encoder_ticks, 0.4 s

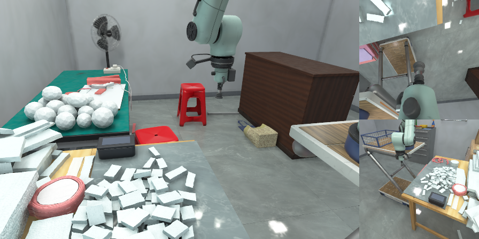R joints 39 35 -19 120 22 28 -74, 466 -451 210, 0 0 -100, 0 -100 0, 40. Camera 735 216 447, -19 -89 -41, -98 20 2
2489,2447,1837,3413,2302,2372,1206,40

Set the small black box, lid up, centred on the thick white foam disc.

2409,2527,1836,3282,2311,2425,1304,40
